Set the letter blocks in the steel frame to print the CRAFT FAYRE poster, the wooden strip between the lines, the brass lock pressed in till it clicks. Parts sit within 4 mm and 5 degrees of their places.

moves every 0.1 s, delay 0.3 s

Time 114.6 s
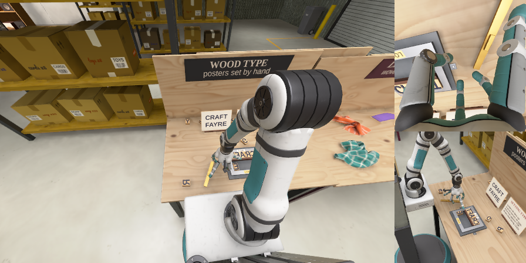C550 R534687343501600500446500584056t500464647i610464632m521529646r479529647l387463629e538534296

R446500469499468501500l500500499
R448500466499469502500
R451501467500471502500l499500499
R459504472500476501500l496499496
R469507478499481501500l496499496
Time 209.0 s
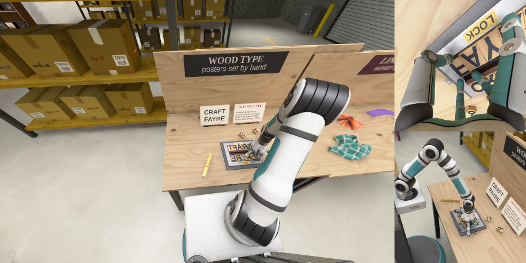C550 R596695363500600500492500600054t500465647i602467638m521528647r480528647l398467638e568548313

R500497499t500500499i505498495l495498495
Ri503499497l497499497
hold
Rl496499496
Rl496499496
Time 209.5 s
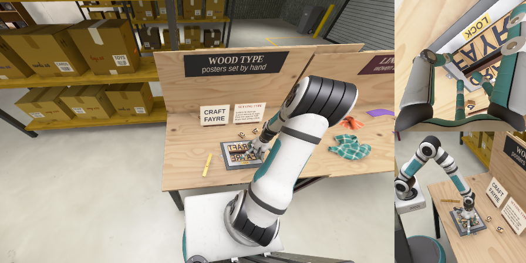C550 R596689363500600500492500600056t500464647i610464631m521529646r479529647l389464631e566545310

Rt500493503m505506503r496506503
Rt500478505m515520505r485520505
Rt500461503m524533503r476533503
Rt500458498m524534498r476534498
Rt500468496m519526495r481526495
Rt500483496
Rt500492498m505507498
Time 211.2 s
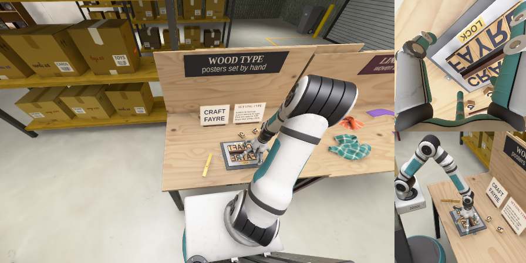C550 R592689362500600500496500600143t500423647i613463629m547565647r453565647l390464632e565544309

R466499493500509500500t500506500m493491500r506491500
R466500493500509500500t500507500m493491500r507491500
R466500493500509501500t500508500m493491500r507491500
R467500493500509501500t500508500m493491500r507491500
R467499493500509500500t500508500m493491500r507491500
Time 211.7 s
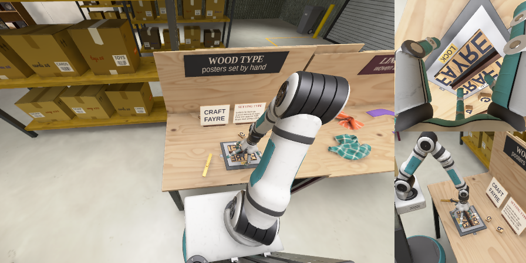C550 R575689359500600500512500599116t500431647i613463629m538552647r462553647l390464631e557541308

R466499492500509500500t500508500m493490498r507490499
R466499493500509501500t500508500m493490494r507490495
R467500493500509501500t500509500m493490491r507490491
R468500493501509501500t500510500m494491489r506491489
R467500493500509500500t500511496m497496494r503496494
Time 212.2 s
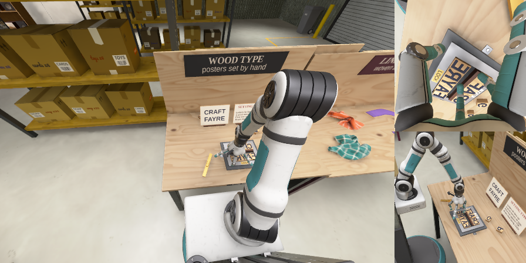C550 R556690356501600500529500596086t500443647i613463629m528538646r472539647l390464631e548539306

R467499493500509500500t500511492m498497494r502497494
R467499493500509501500t500511488m498498497r502497496
R467500493500509501500t500510489
R468500493500508501500t500507497i499500501m498497498r502497498l498499498
R471501493500508501500t500497504i501500500m500499500r500499500
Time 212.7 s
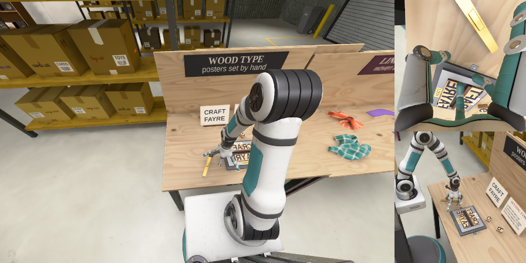C550 R538690353501600500545499589056t500459643i613463629m520527635r480527635l389464631e540537304

R476503495501507502500t500498500
R483506496501505503500t500502497m499500500r501500500
R491508497501502504500t500507495i497501503m497496498r504496498l501500500
R497508499501501504500t500502497i500500499m500501500r500501500l498500498
R501506499501501504500t500500499
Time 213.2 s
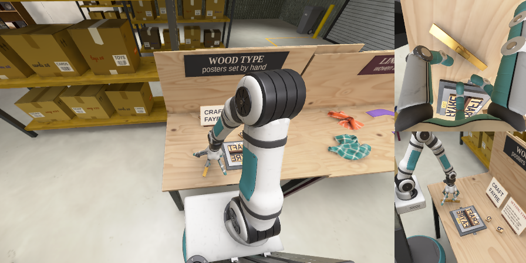C550 R522691350500600501558499581047t500465637i614463629m518524632r482524632l389464631e533538304

R501504499i502499498r498502501
R501502499i504499496m501501501
R501501499i504499496
R501500499501500501500
Ri503499497
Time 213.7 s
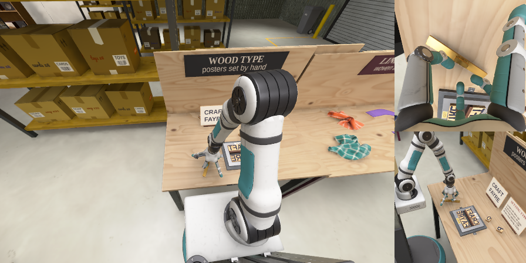C550 R519695349494600502561502579045t500469632i610465632m518525632r482525632l390465632e532539307

Ri502499498
hold
Ri503499497
Rl496499496
R502499499
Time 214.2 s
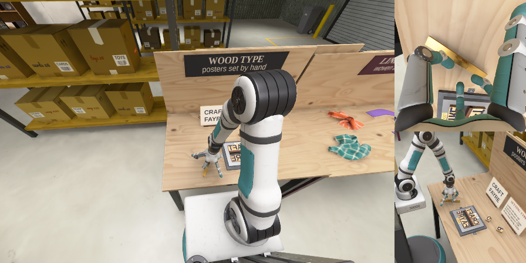C550 R519695349493600503561502580046t500469633i611464631m518525633r482525632l390465632e532539307

Ri502499498
hold
Rl497498497
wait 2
Rl499500499
Ri499500500
hold
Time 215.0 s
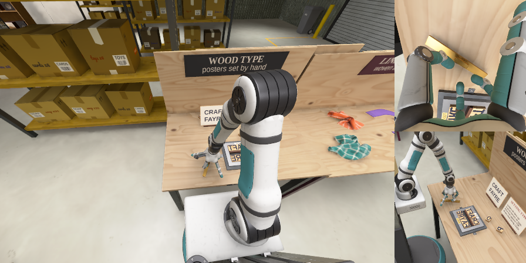C550 R519695349493600503561502580046t500469633i613463629m518525633r482525632l388463630e532539307

hold
R501502499
R501506499i501500500
R501511499i500500501
R501515499i500500501
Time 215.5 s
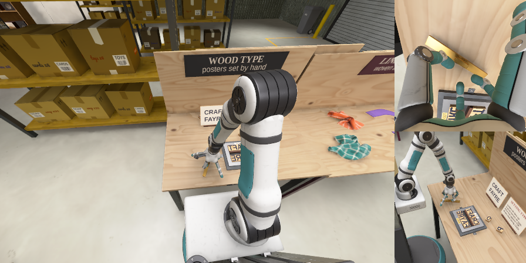C550 R519695349493600503561502580046t500469633i612463629m518525633r482525632l387463629e532539307

R501515500
R501513500
R501507499500500500500i501500499
R501503499
hold
